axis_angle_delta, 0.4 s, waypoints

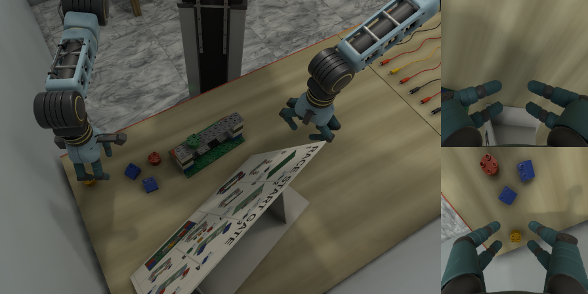R 471 -238 89, 1 -1 -100, 99 10 1, 44, tips 18 -30 131, 19 30 131, -19 30 131, -19 -30 131. L 349 259 82, 0 0 -100, 53 85 0, 33, tips 19 25 109, 19 -24 109, -19 -25 109, -19 24 109. Base. Camera 795 61 792, -48 -2 -88, -4 100 0

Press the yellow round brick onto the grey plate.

right position: 0.8 -3.0 -4.2; rotation: 0.07 0.08 -0.99 5.0; gripper: 4.4; thumb: 0.0 -0.1 0.0; index: 0.0 0.0 0.0; middle: 0.0 0.0 0.0; ring: 0.0 0.0 0.0
left position: 0.0 0.0 0.0; gripper: 3.3; thumb: 0.0 0.0 0.0; index: 0.0 0.0 0.0; middle: 0.0 -0.1 0.0; ring: 0.0 0.1 0.0
base: 0.0 0.0 0.0
